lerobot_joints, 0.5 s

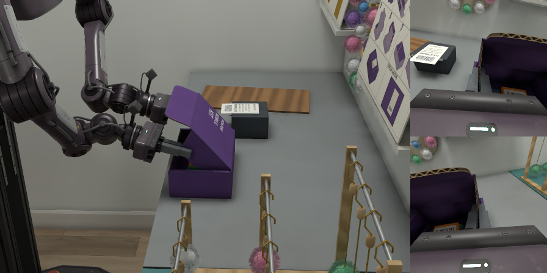R joints 21 18 -105 71 81 -33 47, 447 -72 124, 97 -3 -25, -4 -100 -6, 3. L joints 10 28 -86 80 74 -21 44, 443 139 124, 96 7 -25, 9 -99 6, 3. Torso joints 907. Base. Camera 634 -1277 767, -10 89 -44, 99 11 -2
{"right_j1.pos": 21.2, "right_j2.pos": 18.2, "right_j3.pos": -104.7, "right_j4.pos": 71.3, "right_j5.pos": 81.2, "right_j6.pos": -33.4, "right_j7.pos": 47.4, "right_grip.pos": 2, "left_j1.pos": 9.6, "left_j2.pos": 27.9, "left_j3.pos": -86.2, "left_j4.pos": 79.6, "left_j5.pos": 73.9, "left_j6.pos": -20.7, "left_j7.pos": 44.1, "left_grip.pos": 2, "t1.pos": 907.3, "forward.pos": 0.0, "left.pos": 0.0, "turn_left.pos": 0.0}

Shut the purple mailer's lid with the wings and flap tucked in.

{"right_j1.pos": 17.8, "right_j2.pos": 16.6, "right_j3.pos": -101.8, "right_j4.pos": 66.0, "right_j5.pos": 79.7, "right_j6.pos": -28.2, "right_j7.pos": 49.5, "right_grip.pos": 0, "left_j1.pos": 6.8, "left_j2.pos": 25.9, "left_j3.pos": -83.4, "left_j4.pos": 74.6, "left_j5.pos": 72.4, "left_j6.pos": -14.9, "left_j7.pos": 46.0, "left_grip.pos": 20, "t1.pos": 907.1, "forward.pos": 0.0, "left.pos": -0.1, "turn_left.pos": 0.0}
